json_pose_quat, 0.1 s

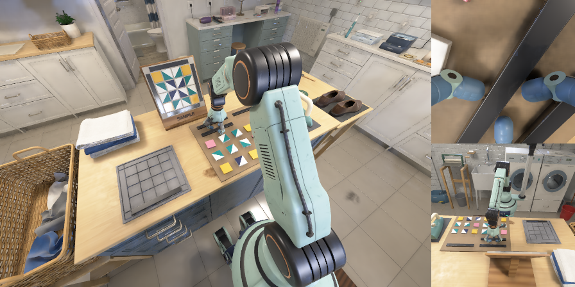R 523 -95 12, 0 0 -100, 100 0 0, 37, tips 0 -27 133, 23 14 132, -22 14 132. Base. Camera 41 175 601, 53 -29 -79, -48 -88 0
{"arm": {"position": [0.523, -0.095, 0.012], "rotation": [0.001, -0.708, -0.706, 0.000], "gripper": 0.037, "thumb": [0.000, -0.027, 0.133], "index": [0.023, 0.014, 0.132], "middle": [-0.022, 0.014, 0.132]}, "base": [0.000, 0.000, 0.000]}

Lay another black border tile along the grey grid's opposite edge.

{"arm": {"position": [0.524, -0.095, 0.012], "gripper": 0.035, "thumb": [0.000, -0.024, 0.133], "index": [0.021, 0.012, 0.133], "middle": [-0.020, 0.012, 0.133]}}
